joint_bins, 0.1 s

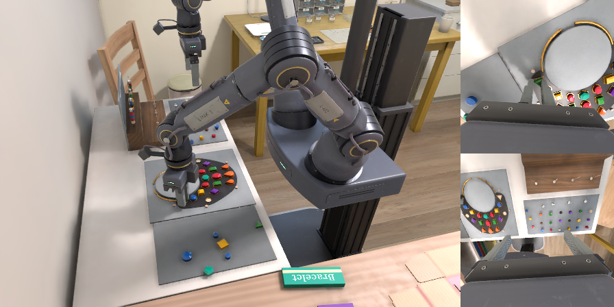R joints -12 12 6 99 -21 77 24, 408 -178 1034, 0 0 -100, 0 -100 0, 110. L joints -4 44 6 93 -32 51 1, 502 146 828, 0 0 -100, -49 -87 0, 15. Torso joints 463. Camera 555 830 1497, -21 -77 -61, -97 26 0

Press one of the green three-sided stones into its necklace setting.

128 128 128 128 128 128 128 255 128 129 128 128 128 128 127 0 128
